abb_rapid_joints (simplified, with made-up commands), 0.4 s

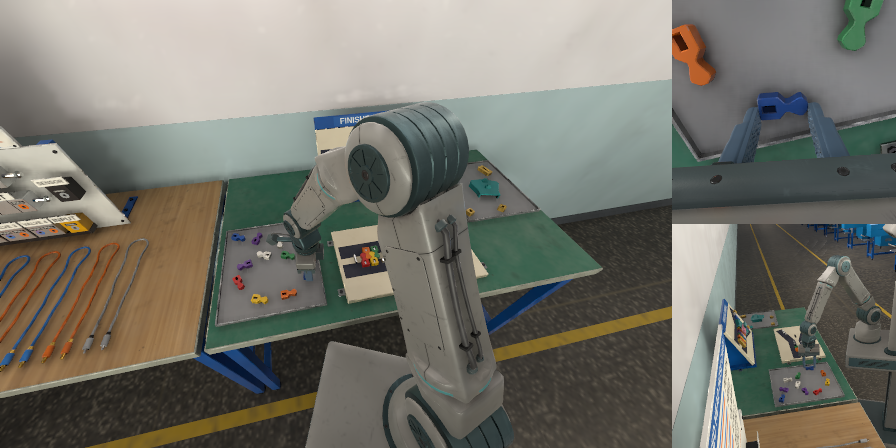R joints -40 29 9 119 -8 33 -48, 356 322 26, 0 0 -100, 98 22 0, 43. Torso joints 509. Base. Head 12 49. Camera 0 166 668, 65 14 -75, 21 -98 0
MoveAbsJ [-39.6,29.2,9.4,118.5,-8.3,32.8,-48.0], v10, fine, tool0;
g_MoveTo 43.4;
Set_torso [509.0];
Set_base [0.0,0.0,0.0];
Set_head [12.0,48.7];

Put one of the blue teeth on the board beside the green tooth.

MoveAbsJ [-38.6,27.1,10.0,118.3,-7.8,35.2,-48.9], v30, fine, tool0;
g_MoveTo 33.3;
